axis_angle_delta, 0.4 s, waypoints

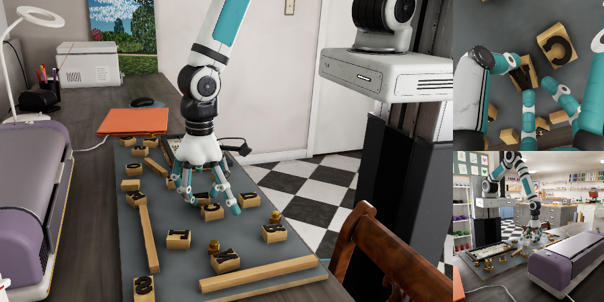R 536 147 43, 0 0 -100, 97 22 0, 39, tips 0 -28 146, 108 -35 133, 15 21 146, -17 24 147, -109 -36 133. Base. Camera 622 858 436, -18 -91 -37, -98 19 1

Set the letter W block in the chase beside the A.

position: 0.1 -0.6 3.1; rotation: 0.10 -0.12 -0.99 0.5; gripper: 2.5; thumb: 0.0 0.1 -0.1; index: -0.3 0.1 0.2; middle: 0.0 0.0 0.0; ring: 0.2 -0.4 -0.1; little: 0.2 0.2 0.2
base: 0.0 0.0 0.0
